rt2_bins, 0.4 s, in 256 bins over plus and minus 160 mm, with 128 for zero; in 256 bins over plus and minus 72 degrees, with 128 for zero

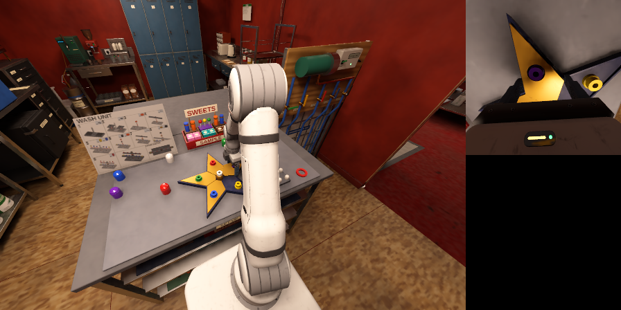R 498 -130 930, 0 0 -100, -100 5 0, 86. Base. Camera -1 113 1529, 66 -32 -68, -44 -90 0

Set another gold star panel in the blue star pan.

0 128 128 123 128 128 128 82 128 128 128
